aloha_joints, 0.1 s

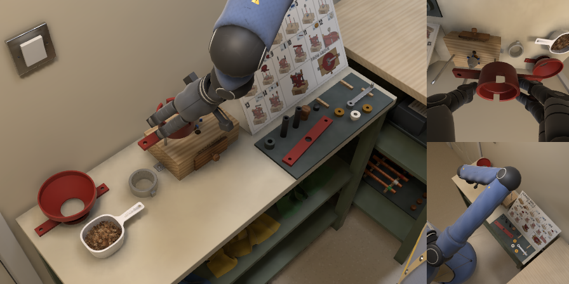R joints 122 17 -127 128 -67 -24 118, 723 -81 258, 58 -11 -81, 20 98 1, 75, tips 0 -49 177, 15 49 178, -15 48 178. Torso joints 704. Base. Camera 243 515 1095, 34 -53 -78, -84 -55 0
[2.133, 0.290, -2.223, 2.229, -1.169, -0.413, 2.055, 0.49, 0.000, -0.049, 0.177, 0.015, 0.049, 0.178, -0.015, 0.048, 0.178, 0.704, 0.000, 0.000, 0.000]

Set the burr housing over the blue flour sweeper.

[2.188, 0.395, -2.234, 2.233, -1.147, -0.379, 1.942, 0.40, 0.000, -0.023, 0.172, 0.015, 0.027, 0.175, -0.015, 0.027, 0.175, 0.703, 0.000, 0.000, 0.000]
